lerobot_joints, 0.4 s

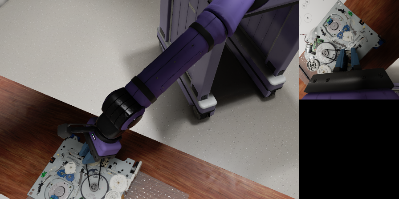R joints 44 89 -51 34 43 35 19, 708 -896 100, 6 -58 -81, -99 -11 1, 13. Camera 1018 -842 780, -51 19 -84, 35 94 0
{"j1.pos": 44.4, "j2.pos": 89.5, "j3.pos": -50.6, "j4.pos": 34.2, "j5.pos": 43.1, "j6.pos": 34.9, "j7.pos": 19.3, "grip.pos": 14}

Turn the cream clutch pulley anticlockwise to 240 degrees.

{"j1.pos": 48.3, "j2.pos": 84.3, "j3.pos": -34.6, "j4.pos": 39.7, "j5.pos": 45.8, "j6.pos": 27.8, "j7.pos": -11.0, "grip.pos": 11}
